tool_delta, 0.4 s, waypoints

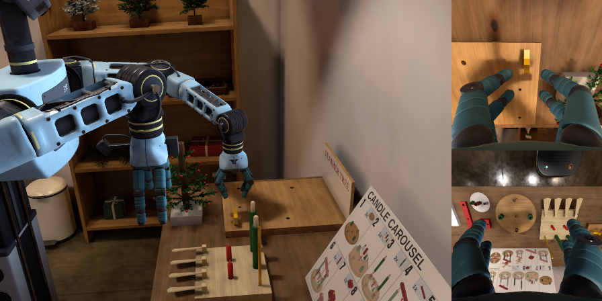R -152 396 703, 0 100 0, -6 0 100, 112, tips 19 -66 131, 19 66 131, -19 66 131, -19 -66 131. L -3 619 1128, -1 100 0, -100 -1 -5, 39, tips 18 27 131, 19 -28 131, -19 -28 131, -19 28 131. Base. Camera 752, -2 39 92, 100 5 0

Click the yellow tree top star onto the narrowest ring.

R500500500500500500500 L498500519501499500501t500500500i500501500m500501500r500499500 B500500500
